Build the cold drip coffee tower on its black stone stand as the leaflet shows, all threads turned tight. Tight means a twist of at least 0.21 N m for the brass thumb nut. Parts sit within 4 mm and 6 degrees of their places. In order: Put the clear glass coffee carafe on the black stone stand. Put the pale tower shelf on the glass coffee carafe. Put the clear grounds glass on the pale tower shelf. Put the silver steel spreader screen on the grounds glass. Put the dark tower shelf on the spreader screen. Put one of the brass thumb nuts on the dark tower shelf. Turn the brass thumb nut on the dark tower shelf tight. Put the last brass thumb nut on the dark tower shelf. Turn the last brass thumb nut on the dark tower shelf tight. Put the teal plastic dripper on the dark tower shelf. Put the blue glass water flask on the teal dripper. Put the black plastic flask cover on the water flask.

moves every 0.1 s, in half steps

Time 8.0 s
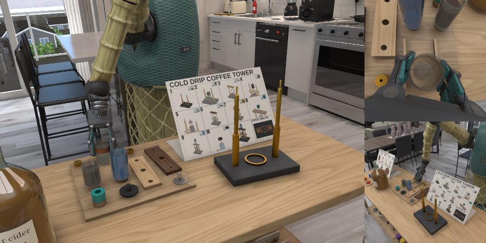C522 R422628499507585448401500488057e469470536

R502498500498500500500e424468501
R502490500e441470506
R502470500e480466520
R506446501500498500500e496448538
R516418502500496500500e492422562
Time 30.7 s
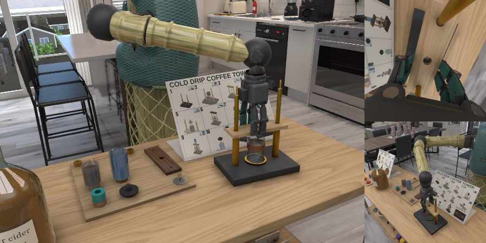C522 R551605484499600502530502405057e437522513

R500502500500500500516
hold
hold
R500498502
R500486502
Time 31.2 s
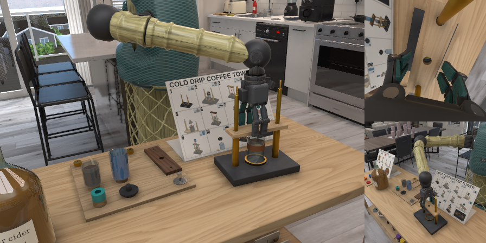C522 R551605484499600502530502405074e437522513

R500466502
R502442500
R502422500
R500414502
R500416502
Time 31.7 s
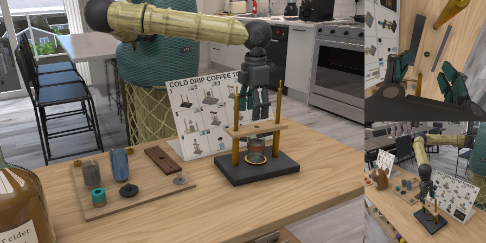C522 R551589484499600502530502405074e436514514

R496430500
R490450499
R468470497
R438486494500504500500
R408498491502512496500e405512503
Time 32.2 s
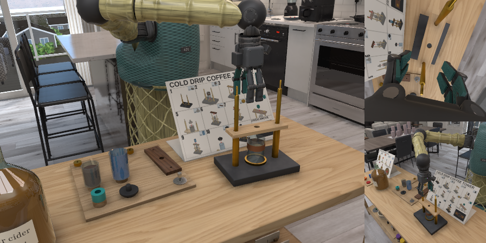C522 R546577484499600501530502405073e428509516

R389506489503524490500e377522508
R379510486503536486500e360524519
R377512488504544484500e355528528
R377514488502548482500
R375516488498550480500
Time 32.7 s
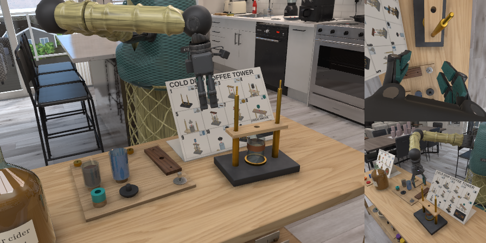C522 R512580480513599501496501400073e391516522

R375516488496554480497
R375516486496556480500
R375518486492556479495
R377520486490558479500
R375520486488558481500
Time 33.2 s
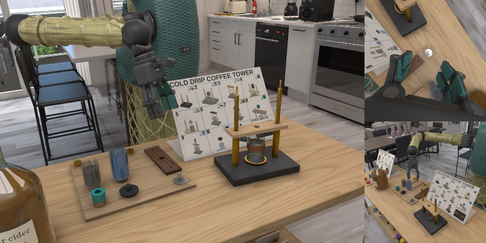C522 R478585477529594482446501416068e354528542

R375524486486556483500
R377526488483554484500
R377528488483552486500
R377534486483548490497
R381540487483544492500
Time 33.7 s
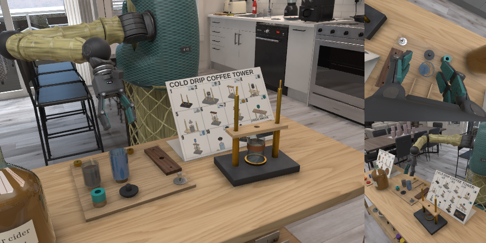C522 R447592474527586457415501448069e330544568

R389546487484538494500e450534580
R399554488490528497500e461522567
R422556493494516499500
R450552495
R474542498498502502500
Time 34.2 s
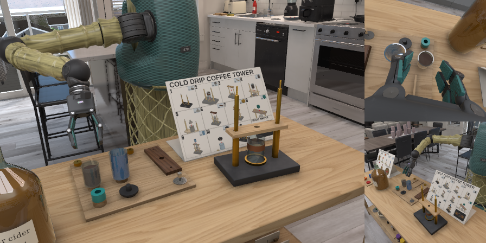C522 R421606471518580443404501472066e320550584

R490530501
R500516502
hold
hold
hold
